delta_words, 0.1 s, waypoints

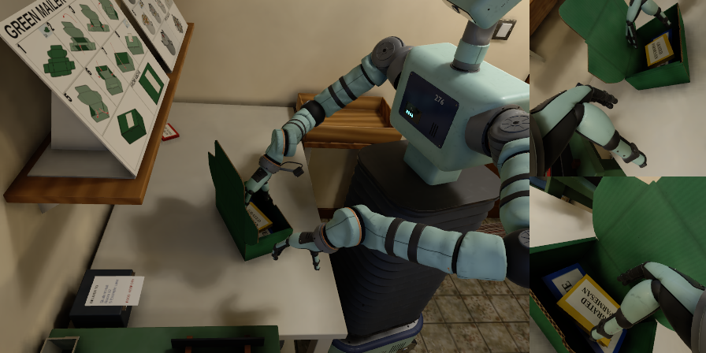R 27 731 756, -1 100 0, -79 -1 -61, 81, tips 12 -8 104, 17 86 105, 3 89 105. L 133 692 530, 0 100 0, 95 0 -33, 81, tips 12 10 103, 17 -89 104, 3 -90 105. Base. Camera 824, 5 64 77, 100 -8 0

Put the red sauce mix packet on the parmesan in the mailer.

R left 27 up 24 away 68 cw 8 tipleft 2t500496499i501503499m500502500 L left 1 down 1 tipaway 0t500499500i500499500m500500500 B499500500
